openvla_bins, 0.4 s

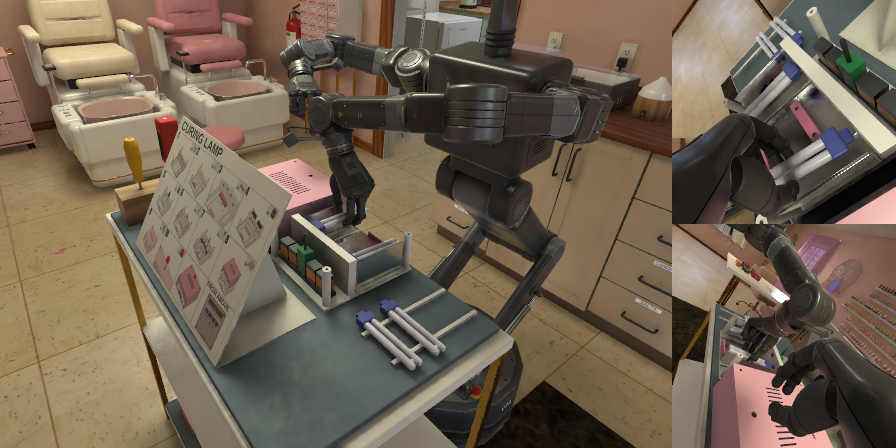R -52 -230 1079, 7 99 13, 19 11 -98, 14, tips 15 32 125, 24 61 126, 6 61 125, -10 40 66, -21 40 59. L 17 -19 969, -7 73 67, -55 -59 59, 21, tips 14 -30 124, 24 -66 125, 6 -66 125, -11 -43 56, -22 -42 51. Base. Camera 577, 2 -85 -53

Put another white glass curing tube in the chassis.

128 128 128 128 128 128 38 128 128 128 128 128 128 128 128 128 128 128 128 128 128 128 125 129 127 129 127 129 16 128 128 128 128 128 128 128 128 128 128 128 128 128 128 128 128 128 128
